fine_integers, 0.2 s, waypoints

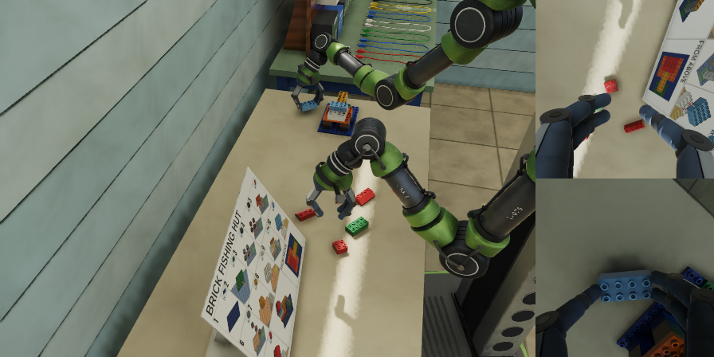R 467 -663 782, 0 0 -100, -92 -40 0, 58, tips 0 -37 145, 12 38 146, -12 38 146. L 456 49 919, -1 0 -100, 100 1 -1, 35, tips 0 27 145, 12 -25 147, -12 -25 147. Base. Camera 575 803 1724, 3 -74 -67, -100 -1 -4
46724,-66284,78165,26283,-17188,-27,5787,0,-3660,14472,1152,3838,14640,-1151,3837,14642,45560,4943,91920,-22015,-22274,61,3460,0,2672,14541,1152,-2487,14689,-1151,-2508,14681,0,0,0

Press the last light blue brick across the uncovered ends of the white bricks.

45741,-64956,83631,25023,-18982,-51,4309,0,-2060,14172,1152,2339,14440,-1151,2336,14440,45560,4969,91919,-22018,-22278,61,3460,0,2729,14533,1151,-2570,14693,-1152,-2518,14675,-2,-4,-2
